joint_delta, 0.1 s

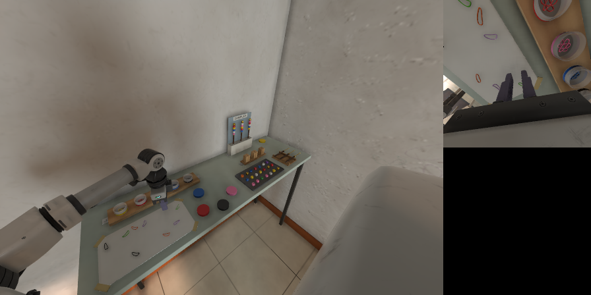R joints -39 96 87 109 83 91 42, 700 -124 44, 0 0 -100, 93 -36 0, 19. Torso joints 538. Base. Camera 241 -56 551, 67 -54 -51, -62 -78 0

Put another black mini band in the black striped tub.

R419493497577503498564500 B500500500
